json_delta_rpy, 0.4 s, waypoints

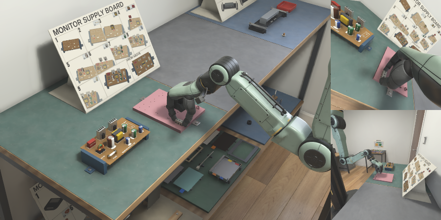R 452 -220 32, 0 -1 -100, 83 -56 0, 11, tips 19 33 149, 21 76 150, 8 52 87, -13 48 77. Camera 479 887 876, 2 -81 -59, -100 -6 6

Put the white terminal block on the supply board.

{"arm": {"position": {"x": -0.1, "y": 0.1, "z": 8.4}, "grip": 0.00, "thumb": {"thumb_x": 1.0, "thumb_y": 9.8, "thumb_z": -1.9}, "index": {"index_x": 1.0, "index_y": -8.0, "index_z": -1.9}, "middle": {"middle_x": 0.0, "middle_y": 0.0, "middle_z": -6.3}, "ring": {"ring_x": 0.0, "ring_y": 0.5, "ring_z": -5.1}}}
